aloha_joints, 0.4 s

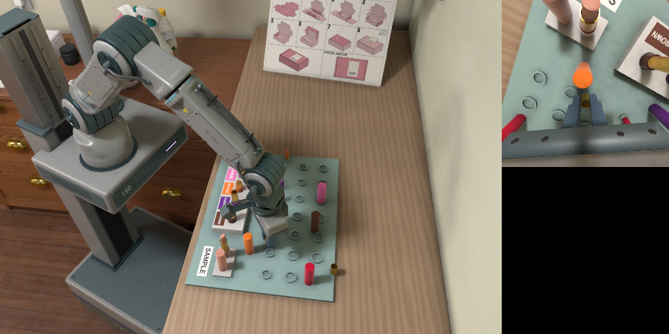R joints 12 40 11 96 -10 46 -52, 604 -37 34, 0 1 -100, -82 58 0, 14. Torso joints 515. Camera 927 -548 912, -39 57 -72, 86 51 -6
[0.213, 0.691, 0.200, 1.668, -0.168, 0.800, -0.899, 0.13, 0.515]

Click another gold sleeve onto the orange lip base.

[0.188, 0.527, 0.222, 1.816, -0.144, 0.813, -0.854, 0.00, 0.515]
